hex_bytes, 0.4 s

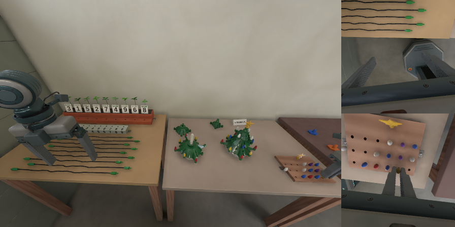R 784 582 288, 0 100 0, 100 0 -4, 12. L -344 359 235, 0 100 0, 99 0 12, 128. Base. Camera 1373, 0 58 82, 100 0 0

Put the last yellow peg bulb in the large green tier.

83048659A7FF8006FFEAA800800800800800800000800800800
